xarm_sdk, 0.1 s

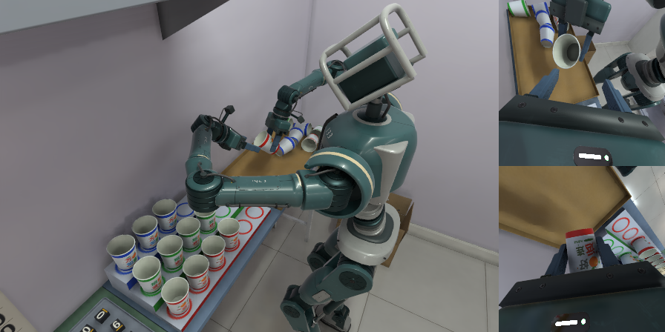R 385 -94 1044, 16 30 -94, -78 62 6, 52. L 410 19 1107, -40 -71 -58, -89 46 5, 82. Base. Camera -64 815 1703, 41 -69 -60, -86 -51 -1
right.set_servo_cartesian([384.8, -94.3, 1044.1, 176.1, 19.8, -129.9])
right.set_gripper_position(400)
left.set_servo_cartesian([409.9, 19.5, 1107.0, 174.6, -54.5, -112.7])
left.set_gripper_position(634)
base.move(0.0, 0.0, 0.0)

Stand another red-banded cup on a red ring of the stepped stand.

right.set_servo_cartesian([370.3, -70.0, 1054.0, 179.8, 20.9, -120.6])
right.set_gripper_position(390)
left.set_servo_cartesian([401.3, -7.8, 1110.3, 175.6, -58.6, -113.5])
